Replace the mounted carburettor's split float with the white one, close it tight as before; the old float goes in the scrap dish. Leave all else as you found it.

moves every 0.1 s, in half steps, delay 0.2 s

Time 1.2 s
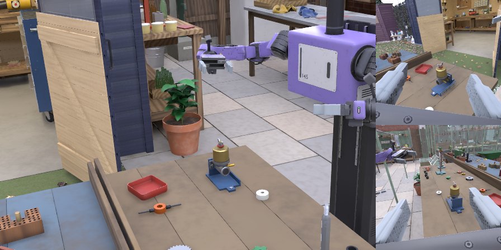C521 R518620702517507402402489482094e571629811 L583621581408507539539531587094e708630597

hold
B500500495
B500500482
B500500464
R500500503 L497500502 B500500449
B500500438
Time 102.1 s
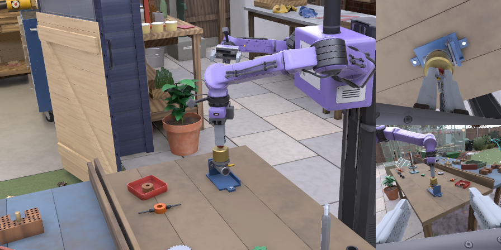C521 R527620742482507402402489517094e614630826 L514656609500600500541500591012e590581579

L502500499500644500500
L502500499500644500500
L502500499500618500531
L502500499500574500500
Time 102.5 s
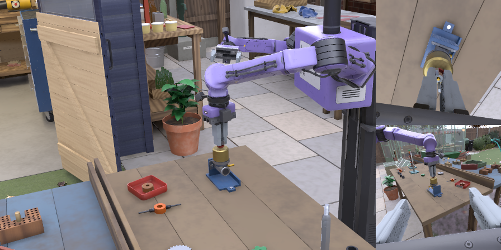C521 R527620742482507402402489517094e614630826 L514656609500600500595500532012e590581579

hold
hold
L499500498500478500500
L500500500500432500500
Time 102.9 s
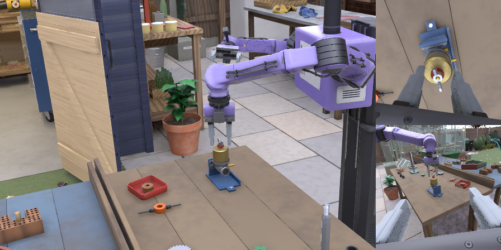C521 R527620742482507402402489517094e614629826 L514656609500600500599500490043e590581579

L500500500500392500500
L500500500500368500500
L500500500500360500500
L500500500500358500500
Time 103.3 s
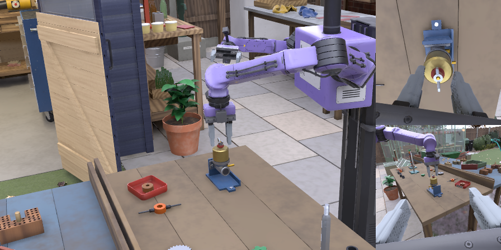C521 R527620742482507402402489517094e614629826 L514656609500600500596500529043e590581579

L500500500500356500500
L500500500500356500500
L500500500500356500500
L500500500500358500500
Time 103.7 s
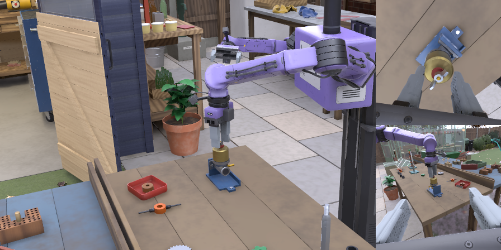C521 R527620742482507402402489517094e614629826 L514656609500600500544500590043e590582579

L500500500500358500500
L500500500500358500500
L500500500500356500500
L500500500499356498500
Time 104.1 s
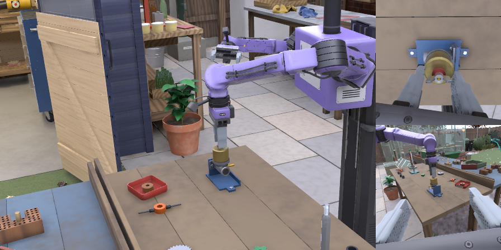C521 R527620742482507402402489517094e614630826 L514656609500600500464500593043e590582579

L500500500499382498500
L500500500500426500500
hold
hold
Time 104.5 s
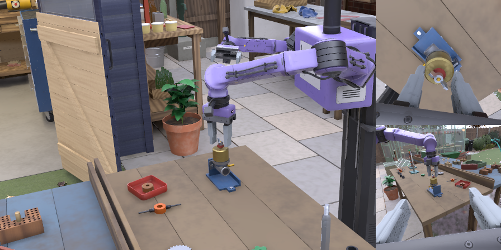C521 R527620742482507402402489517094e614629826 L514656609500600500410500543043e589583579

L500498500500498500460
L500500500500500500460
L500500500500500500462
hold
